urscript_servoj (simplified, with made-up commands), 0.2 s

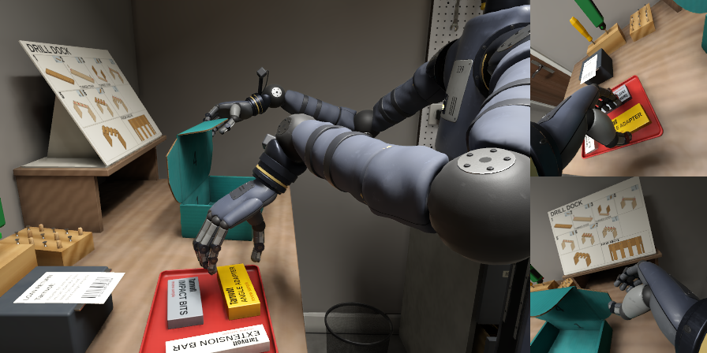R joints 43 41 -27 84 76 -45 36, 688 -212 176, 21 80 -56, 98 -16 13, 31, tips 15 24 124, 21 70 125, 4 70 125, -12 70 121, -28 72 109. L joints 48 60 -61 122 32 -88 83, 497 285 43, 0 -1 -100, -90 -44 0, 59, tips 15 -10 124, 21 -84 125, 4 -84 125, -13 -84 122, -27 -87 109. Torso joints 743. Base. Camera 333 835 339, 19 -94 -27, -98 -20 0
right: servoj([0.7479, 0.7093, -0.4727, 1.4719, 1.3299, -0.7776, 0.6344])
right: rq_move(174)
right: set_thumb([0.015, 0.024, 0.124])
right: set_index([0.021, 0.070, 0.125])
right: set_middle([0.004, 0.070, 0.125])
right: set_ring([-0.012, 0.070, 0.121])
right: set_little([-0.028, 0.072, 0.109])
left: servoj([0.8342, 1.0468, -1.0689, 2.1369, 0.5554, -1.5322, 1.4448])
left: rq_move(99)
left: set_thumb([0.015, -0.010, 0.124])
left: set_index([0.021, -0.084, 0.125])
left: set_middle([0.004, -0.084, 0.125])
left: set_ring([-0.013, -0.084, 0.122])
left: set_little([-0.027, -0.087, 0.109])
set_torso([0.743])
set_base([0.000, 0.000, 0.0000])

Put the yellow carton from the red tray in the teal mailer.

right: rq_move(173)
right: set_thumb([0.015, 0.024, 0.125])
left: servoj([0.7947, 1.0449, -1.0851, 2.1137, 0.5127, -1.4883, 1.4575])
left: set_index([0.021, -0.083, 0.125])
set_base([0.000, 0.000, 0.0001])
